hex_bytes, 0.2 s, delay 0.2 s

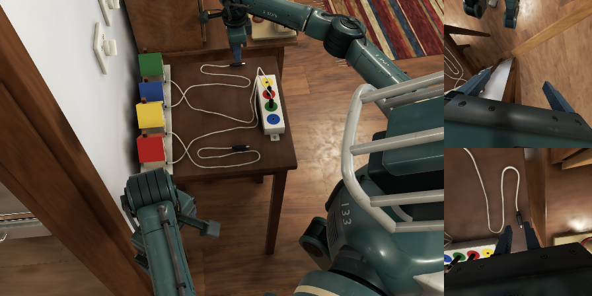R 2 949 931, 2 100 -1, -14 1 99, 26. L -124 764 279, 0 100 0, -52 0 -85, 110. Base. Camera 1769, -4 84 53, 100 4 0

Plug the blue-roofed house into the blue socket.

80680B816800800800C46800800800800800800000800800800
